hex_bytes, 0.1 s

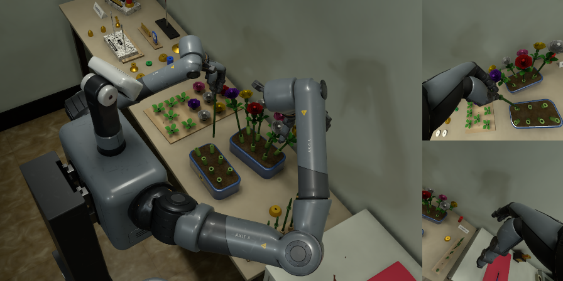R 242 967 877, 0 100 0, 83 0 56, 96, tips 17 -13 122, 29 106 124, 6 107 125, -18 107 121. L 28 1203 1273, 1 98 -21, -64 -15 -75, 0, tips 18 -39 124, 24 -54 125, 6 -53 125, -13 -43 58. Base. Camera 2333, 1 76 65, 100 -1 0

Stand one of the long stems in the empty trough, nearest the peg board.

80080080080080080000080080080080080080080080080080080080071B8038457FD82773EFFF800800800800800800800800800800800800800800800
